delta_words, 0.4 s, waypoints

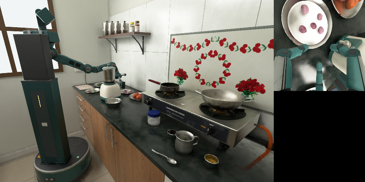R -207 423 1533, 13 89 -43, -49 -32 -81, 72, tips 0 -44 153, 38 22 152, -38 22 153. Base. Camera 503, 0 30 95, 100 0 0

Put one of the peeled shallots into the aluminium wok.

R right 7 down 41 near 7 cw 1 tipright 1 close 1t500500500i500500500m500500499 B500500500
